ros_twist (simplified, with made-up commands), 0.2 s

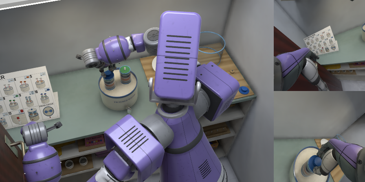R 551 -87 237, 0 0 -100, 23 -97 0, 38, tips 15 20 125, 24 74 125, 7 73 125, -10 41 61. L 392 376 312, 0 0 -100, -100 0 0, 96, tips 15 12 123, 21 -106 124, 4 -106 125, -13 -107 122. Base. Camera -299 445 1307, 48 -40 -78, -67 -74 -3

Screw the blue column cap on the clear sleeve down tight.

right_twist: {linear: {x: 0.003, y: 0.002, z: 0.005}, angular: {x: -0.01, y: -0.01, z: 2.05}}
right_gripper: {position: 0.039}
right_thumb: {thumb_x: 0.000, thumb_y: 0.000, thumb_z: 0.000}
right_index: {index_x: 0.000, index_y: 0.000, index_z: 0.000}
right_middle: {middle_x: 0.000, middle_y: 0.000, middle_z: 0.000}
right_ring: {ring_x: 0.001, ring_y: -0.005, ring_z: 0.009}
left_twist: {linear: {x: 0.000, y: 0.000, z: 0.000}, angular: {x: 0.00, y: 0.00, z: 0.00}}
left_gripper: {position: 0.096}
left_thumb: {thumb_x: 0.000, thumb_y: 0.000, thumb_z: 0.000}
left_index: {index_x: 0.000, index_y: 0.000, index_z: 0.000}
left_middle: {middle_x: 0.000, middle_y: 0.000, middle_z: 0.000}
left_ring: {ring_x: 0.000, ring_y: 0.000, ring_z: 0.000}
cmd_vel: {linear: {x: 0.000, y: 0.000}, angular: {z: 0.00}}
